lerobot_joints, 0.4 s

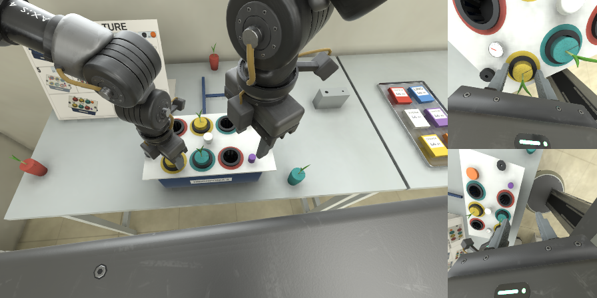R joints 129 12 -89 140 -65 30 109, 299 -81 1141, 0 0 -100, -90 -44 0, 52. L joints 107 11 -113 130 -64 0 -21, 373 102 963, 0 -1 -100, -73 -68 0, 53. Torso joints 766. Base. Camera 116 -8 1444, 49 -6 -87, -12 -99 0
{"right_j1.pos": 128.6, "right_j2.pos": 12.3, "right_j3.pos": -88.8, "right_j4.pos": 139.9, "right_j5.pos": -64.9, "right_j6.pos": 30.4, "right_j7.pos": 108.9, "right_grip.pos": 47, "left_j1.pos": 106.8, "left_j2.pos": 11.3, "left_j3.pos": -113.1, "left_j4.pos": 130.4, "left_j5.pos": -64.4, "left_j6.pos": 0.0, "left_j7.pos": -21.0, "left_grip.pos": 48, "t1.pos": 766.1, "forward.pos": 0.0, "left.pos": 0.0, "turn_left.pos": 0.0}

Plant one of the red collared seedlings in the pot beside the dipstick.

{"right_j1.pos": 128.6, "right_j2.pos": 12.3, "right_j3.pos": -88.8, "right_j4.pos": 140.0, "right_j5.pos": -64.8, "right_j6.pos": 30.4, "right_j7.pos": 109.0, "right_grip.pos": 47, "left_j1.pos": 113.2, "left_j2.pos": 13.1, "left_j3.pos": -108.6, "left_j4.pos": 131.9, "left_j5.pos": -65.2, "left_j6.pos": 8.0, "left_j7.pos": -19.9, "left_grip.pos": 48, "t1.pos": 766.1, "forward.pos": -0.1, "left.pos": 0.0, "turn_left.pos": 0.0}
